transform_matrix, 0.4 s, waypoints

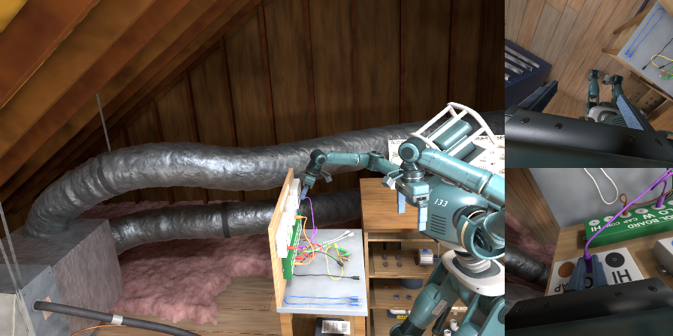R 472 -517 233, 39 -13 -91, 34 94 1, 13. L 327 252 449, 0 0 -100, 0 -100 0, 110. Base. Camera 885 1316 1038, -10 -94 -32, -98 14 -11
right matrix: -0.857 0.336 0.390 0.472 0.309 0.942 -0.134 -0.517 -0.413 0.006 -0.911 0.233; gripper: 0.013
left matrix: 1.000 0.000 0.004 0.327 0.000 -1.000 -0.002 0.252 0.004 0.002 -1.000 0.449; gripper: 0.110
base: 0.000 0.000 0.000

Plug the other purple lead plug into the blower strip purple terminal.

right matrix: -0.855 0.335 0.395 0.474 0.307 0.942 -0.135 -0.518 -0.418 0.006 -0.908 0.231; gripper: 0.000
left matrix: 1.000 0.000 0.000 0.331 0.000 -1.000 -0.001 0.250 0.000 0.001 -1.000 0.448
base: 0.000 -0.001 0.000
